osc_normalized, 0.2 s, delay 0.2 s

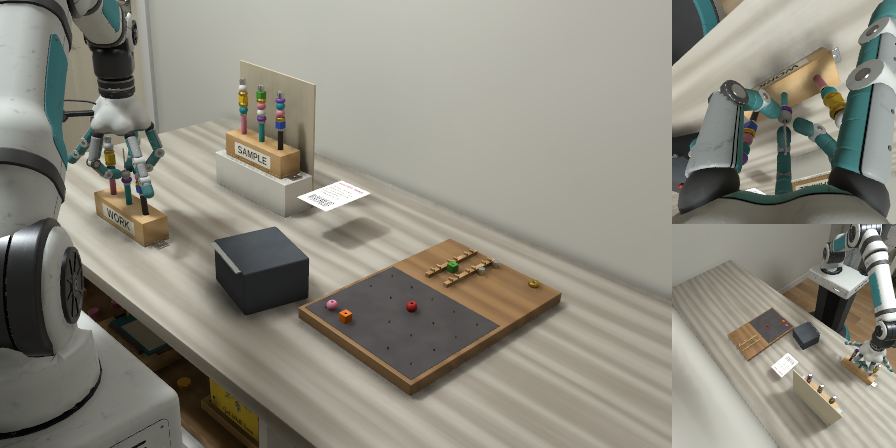R 464 519 104, 0 0 -100, 99 10 0, 22, tips 0 -19 132, 110 -36 132, 11 15 133, -11 15 132, -112 -36 130. Base. Camera -111 -565 622, 64 62 -46, 71 -70 3

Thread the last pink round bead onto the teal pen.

[0.017, -0.079, 0.228, -0.001, 0.001, 0.014, 0.73, 0.000, 0.000, 0.000, 0.000, 0.000, 0.000, 0.000, 0.000, 0.000, 0.000, 0.000, 0.000, 0.000, 0.000, 0.000, 0.000, 0.000, 0.000]
